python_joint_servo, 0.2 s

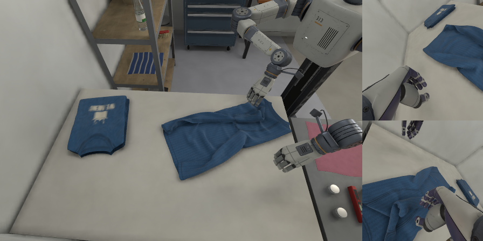R joints 85 14 -92 103 50 -77 74, 518 80 915, -1 -1 -100, 94 34 -1, 30, tips 15 24 124, 21 69 125, 4 69 125, -13 70 122, -28 72 109. L joints 70 54 -57 77 74 -66 0, 673 368 963, 0 1 -100, -95 31 0, 16, tips 15 -31 125, 21 -62 125, 4 -62 125, -12 -63 122, -28 -65 109. Torso joints 652. Base. Camera 1121 407 1641, -24 -48 -84, -88 48 -2
right.servo_j([1.486, 0.243, -1.602, 1.798, 0.874, -1.337, 1.293])
right.gripper.move(0.030)
right.move_thumb(0.015, 0.024, 0.124)
right.move_index(0.021, 0.069, 0.125)
right.move_middle(0.004, 0.069, 0.125)
right.move_ring(-0.013, 0.070, 0.122)
right.move_little(-0.028, 0.072, 0.109)
left.servo_j([1.222, 0.944, -0.993, 1.346, 1.296, -1.157, -0.003])
left.gripper.move(0.016)
left.move_thumb(0.015, -0.031, 0.125)
left.move_index(0.021, -0.062, 0.125)
left.move_middle(0.004, -0.062, 0.125)
left.move_ring(-0.012, -0.063, 0.122)
left.move_little(-0.028, -0.065, 0.109)
torso.move(0.652)
base.move(0.000, 0.000, 0.000)

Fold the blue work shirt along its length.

right.servo_j([1.496, 0.302, -1.606, 1.819, 0.930, -1.228, 1.124])
right.gripper.move(0.029)
right.move_ring(-0.013, 0.069, 0.122)
right.move_little(-0.028, 0.071, 0.109)
left.servo_j([1.225, 0.943, -0.992, 1.345, 1.296, -1.160, -0.003])
left.move_thumb(0.015, -0.032, 0.124)
torso.move(0.650)
